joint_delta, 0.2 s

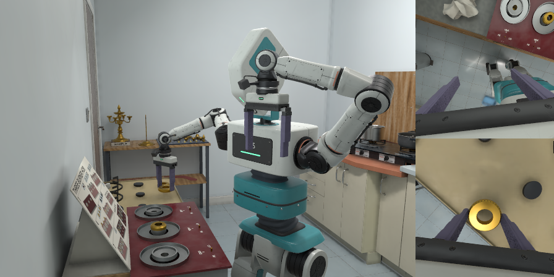R joints 73 129 -94 105 -84 71 -38, 123 -636 59, 0 0 -100, 21 -98 0, 80. L joints 159 44 -110 108 -36 105 -118, 286 200 415, 0 1 -100, 0 -100 -1, 128. Torso joints 391. Base. Camera 1086 923 638, -61 -77 -18, -78 62 -1

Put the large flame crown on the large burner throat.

R494500513525497503526495 L500501500500499500499500 B500500500
